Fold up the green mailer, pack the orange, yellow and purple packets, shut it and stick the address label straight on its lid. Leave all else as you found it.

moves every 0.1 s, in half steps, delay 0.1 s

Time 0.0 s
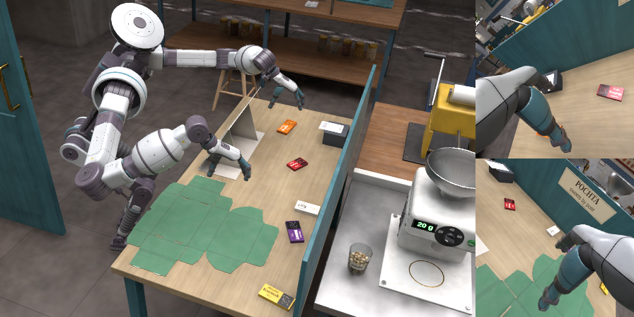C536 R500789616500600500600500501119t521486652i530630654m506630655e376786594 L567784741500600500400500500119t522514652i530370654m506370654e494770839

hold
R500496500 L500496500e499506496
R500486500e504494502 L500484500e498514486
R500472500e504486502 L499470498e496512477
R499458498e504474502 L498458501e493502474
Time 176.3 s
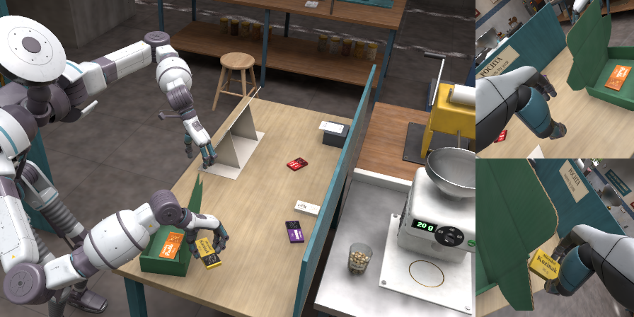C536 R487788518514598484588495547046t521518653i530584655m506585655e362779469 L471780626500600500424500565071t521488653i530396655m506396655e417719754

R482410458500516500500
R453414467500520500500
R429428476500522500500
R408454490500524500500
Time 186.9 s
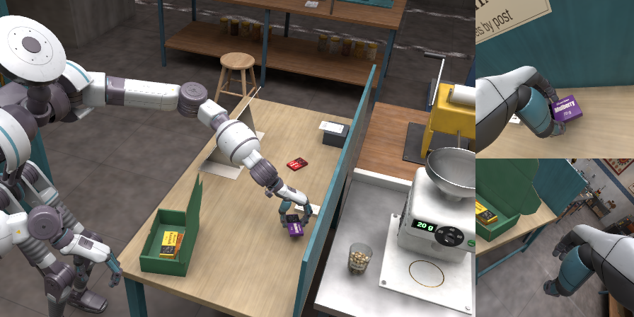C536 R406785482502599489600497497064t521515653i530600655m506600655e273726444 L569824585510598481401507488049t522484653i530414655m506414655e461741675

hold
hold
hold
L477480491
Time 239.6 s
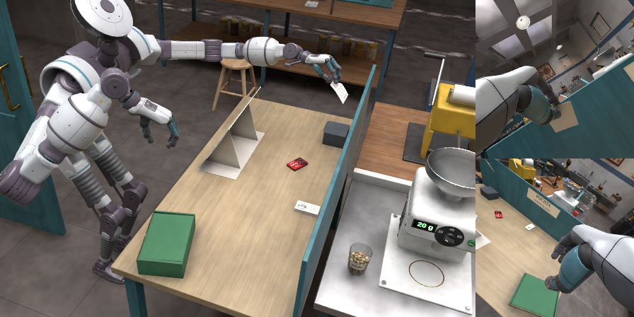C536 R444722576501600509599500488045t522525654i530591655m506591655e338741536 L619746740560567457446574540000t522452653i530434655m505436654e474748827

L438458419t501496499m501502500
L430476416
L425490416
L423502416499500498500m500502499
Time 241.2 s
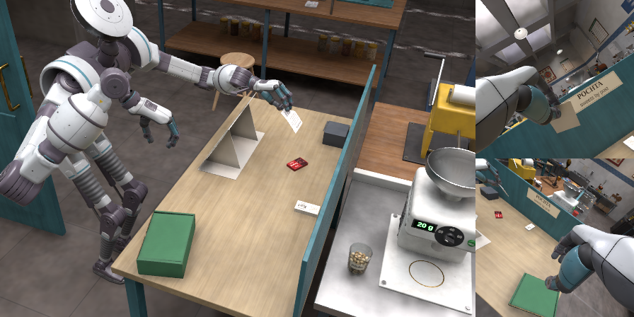C536 R444722576501600509599500488045t522525654i530591655m506591655e338741536 L556753677565563458447577535000t522452653i530435654m506437654e467790805

L417540432499496496500e477570436
L416538435499496496500i500502500e471570434
L416540435499496496500e466568432
L416540435499496496500e461568429
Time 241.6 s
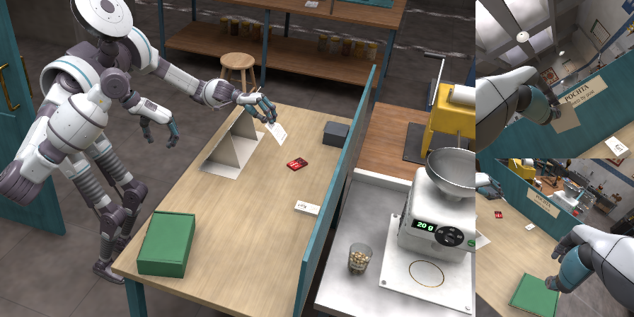C536 R444722576501600509599500488045t522525654i530591655m506591655e338741536 L540760665567561459448579533000t522452653i529434654m506437654e463801796

L416540435499496496500e456566429
L415542437499494498500e452564429
L413540438497494497500i500501499e448560428
L413542438497496497500
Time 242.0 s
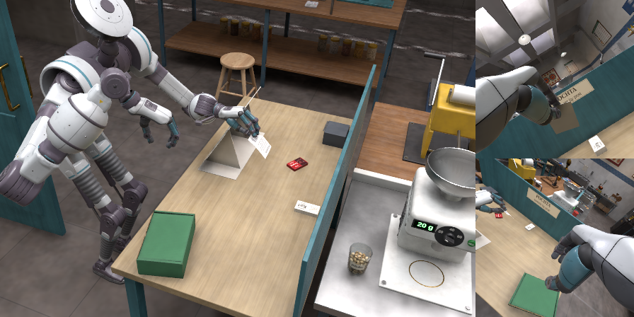C536 R444722576501600509599500488045t522525654i530591655m506591655e337741536 L523768652570559460449581530000t522452653i530435655m506437654e454815781

L413544438499496496500
L413542440499496496500e433550434
L413544440499494496500e431546440
L413544440499494496500e429540442
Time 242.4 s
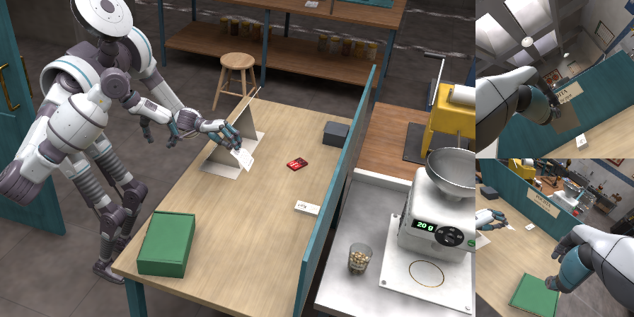C536 R444722576501600509599500488045t522525654i530591655m506591655e338741536 L505776639573557462450582527000t522452653i530434654m506437654e441827767

L412544441499494496500e426538445
L412544442497496497500e426534450
L412546442497496497500e427530452
L412546442498496494500e429524453
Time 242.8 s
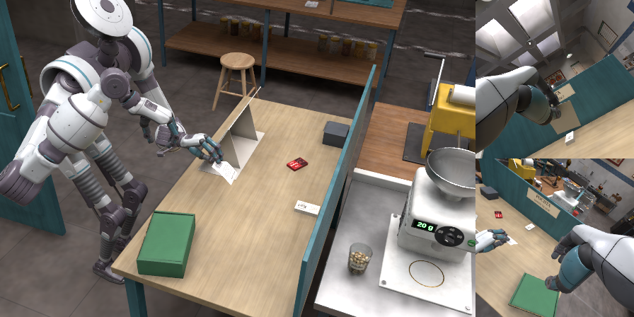C536 R444722576501600509599500488045t522525654i530591655m506591655e337741536 L484786626576554464452584523000t522452653i530434654m506437654e422836753

L413544444498494494500e433520456
L422540451i500502500e441514461
L437534461499496498500t500496499e453510469
L463520478499498498500i500503499
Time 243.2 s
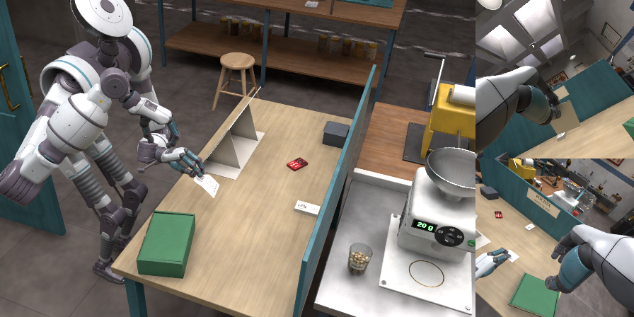C536 R444722576501600509599500488045t522525654i530591655m506591655e338741536 L468794616579551465454586521000t522452653i530434655m506437654e412839746

L486510491t499497499i500502499
hold
L503500501
hold
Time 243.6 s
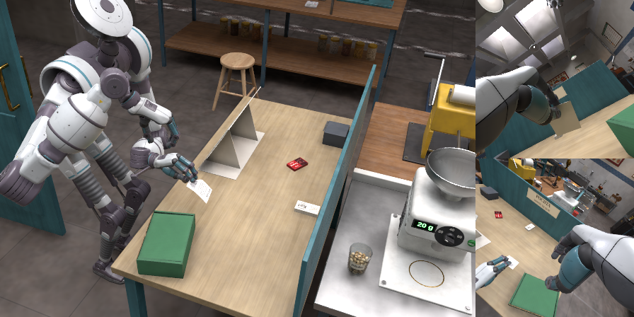C536 R444722576501600509599500488045t522525654i530591655m506591655e337741536 L464796613580550466454587520000t522452653i530434654m506437654e408840744

hold
B500499500
B500496500
B500491500
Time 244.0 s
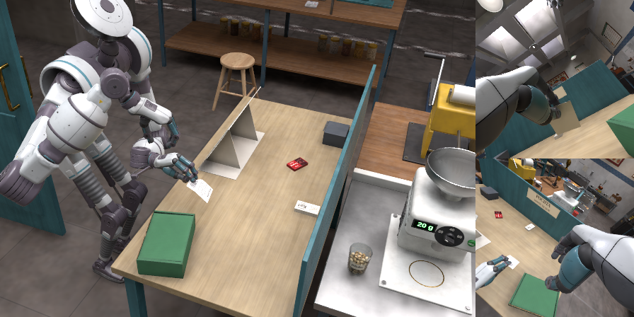C536 R444722576501600509599500488045t522525654i530591655m506591655e337741536 L464796613580550466454587520000t522452653i530434654m506437654e408840744

B500486501
B500481501
B499476501
B499472501
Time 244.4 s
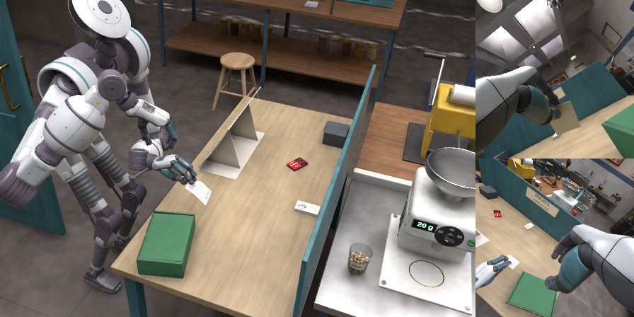C536 R442722572501600509599500488045t522525654i530591655m506591655e336741531 L462796609580550466454587520000t522452653i530434654m506437654e406840739

B499469502
B500466502
B500464502
B500462502
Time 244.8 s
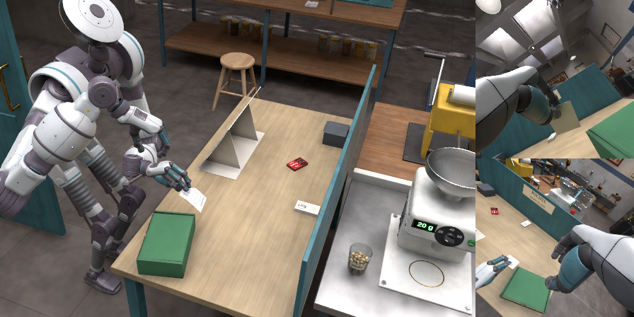C536 R438722560501600509599500489045t522525654i530591655m506591655e332741520 L457796598580550466454587520000t522452653i530434654m506437654e401840728

B499461502
B499461502
B499461502
B499462502
